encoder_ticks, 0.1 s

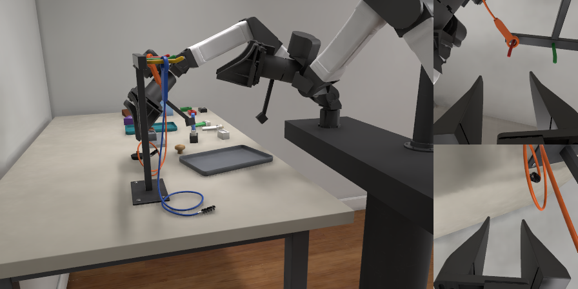R joints 2 52 62 19 60 11, 663 -189 98, 62 52 -59, -25 84 47, 40. L joints 60 34 105 -70 139 -10, 456 -113 255, 96 -15 23, 18 98 -10, 60. Camera 643 805 331, -18 -95 -26, -98 19 -3
2069,2640,2750,2270,2733,2171,40,2727,2435,3247,1253,3628,1937,60

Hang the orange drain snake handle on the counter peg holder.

2041,2574,2828,2270,2712,2150,40,2727,2435,3247,1253,3628,1937,60
